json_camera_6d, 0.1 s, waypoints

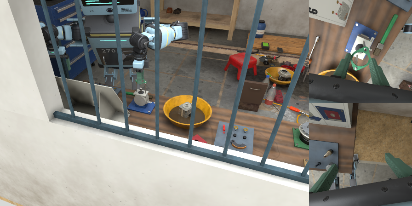R -545 -199 1411, 0 80 61, -100 0 0, 110. L -72 -123 1283, 0 80 60, 16 -59 79, 43. Base. Camera 846, -1 -80 -60
{"right": {"position": [-0.545, -0.199, 1.411], "rotation": [0.002, 0.605, -0.796, -1.000, 0.003, 0.000], "gripper": 0.110}, "left": {"position": [-0.072, -0.123, 1.283], "rotation": [-0.987, -0.097, 0.130, 0.162, -0.590, 0.791], "gripper": 0.043}, "base": [0.000, 0.000, 0.000]}

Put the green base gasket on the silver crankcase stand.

{"right": {"position": [-0.545, -0.199, 1.412], "rotation": [0.002, 0.597, -0.802, -1.000, 0.008, 0.004], "gripper": 0.110}, "left": {"position": [-0.071, -0.122, 1.283], "rotation": [-0.986, -0.091, 0.141, 0.167, -0.588, 0.791], "gripper": 0.039}, "base": [0.000, 0.000, 0.000]}
